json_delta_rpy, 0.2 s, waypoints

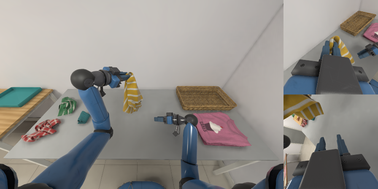R 512 -117 1000, 38 79 -49, 52 -62 -59, 38. L 567 85 1329, 74 -55 -38, -67 -65 -37, 13. Base. Head 0 42. Camera 114 0 1601, 74 0 -67, 0 -100 0

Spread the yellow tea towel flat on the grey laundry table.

{"right": {"position": {"x": -15.0, "y": 25.0, "z": 0.0}, "rotation": {"roll": 11.7, "pitch": 10.1, "yaw": 5.7}}, "left": {"position": {"x": -10.0, "y": -5.0, "z": 25.0}, "rotation": {"roll": -1.8, "pitch": -1.0, "yaw": -7.1}, "grip": 0.07}, "base": {"forward": 0.2, "left": -0.1, "turn_left": 0.0}, "head": {"pan": 0.0, "tilt": 0.1}}
